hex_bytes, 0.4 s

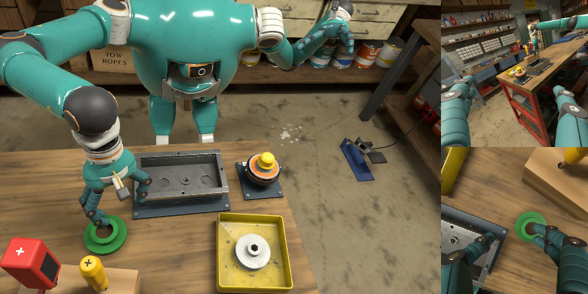R -124 565 301, 9 99 -13, -82 1 -57, 62, tips 0 -40 145, 12 39 146, -12 39 146. L 372 468 816, -44 7 -89, -82 37 43, 126, tips 0 75 145, 12 -74 147, -12 -74 147. Base. Camera 665, 10 76 64, 99 -13 0

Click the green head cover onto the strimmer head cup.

7999BA93C7DF6FA90E825800800800800800800800800800800800800800800800000800800800800800800800800800800800800
